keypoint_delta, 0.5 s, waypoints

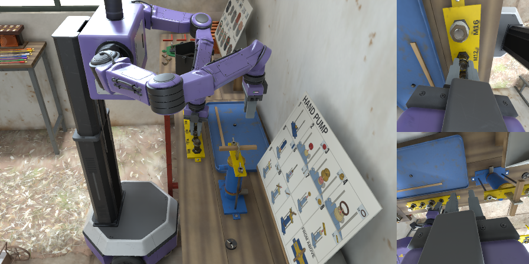R 188 658 955, 0 100 0, 9 0 -100, 26. L 8 872 1113, 0 100 0, -98 0 18, 18. Base. Camera 931, 1 62 79, 100 -2 0

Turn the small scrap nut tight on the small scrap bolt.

R500500500 L500500500536500514467500488 B500500500
